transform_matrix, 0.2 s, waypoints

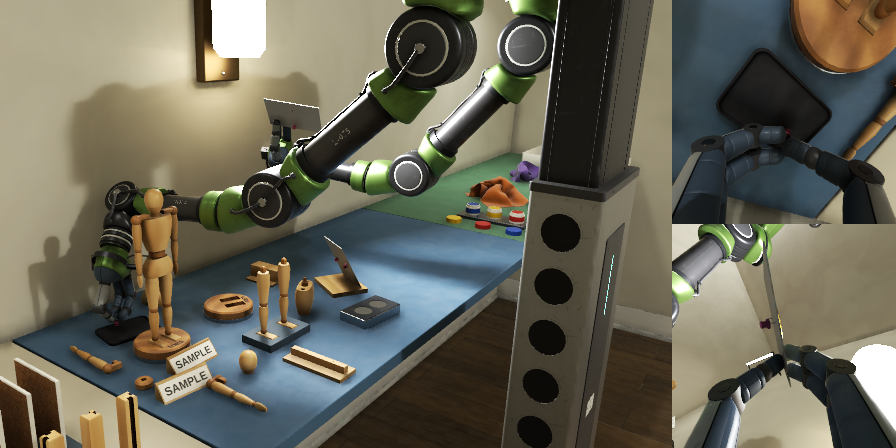R 550 38 384, -37 54 76, 32 -69 65, 0, tips 0 -7 145, 12 7 146, -12 8 146. L 634 437 25, -5 11 -99, -42 90 12, 0, tips 0 8 129, 12 -7 131, -12 -7 130. Base. Camera -389 1140 594, 55 -78 -29, -81 -58 3
right matrix: -0.873 0.317 -0.371 0.550 -0.480 -0.694 0.537 0.038 -0.088 0.646 0.758 0.384; gripper: 0.000; thumb: 0.000 -0.007 0.145; index: 0.012 0.007 0.146; middle: -0.012 0.008 0.146
left matrix: -0.904 -0.424 -0.054 0.634 -0.427 0.898 0.106 0.437 0.004 0.119 -0.993 0.025; gripper: 0.000; thumb: 0.000 0.008 0.129; index: 0.012 -0.007 0.131; middle: -0.012 -0.007 0.130
base: 0.000 0.000 0.000

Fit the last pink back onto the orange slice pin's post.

right matrix: -0.873 0.317 -0.370 0.550 -0.480 -0.694 0.536 0.038 -0.087 0.646 0.758 0.385; thumb: 0.000 -0.003 0.144; index: 0.012 0.003 0.145; middle: -0.012 0.003 0.145
left matrix: -0.902 -0.424 0.086 0.641 -0.425 0.905 -0.003 0.392 -0.077 -0.039 -0.996 0.065; index: 0.012 -0.006 0.130
base: -0.001 0.000 0.000
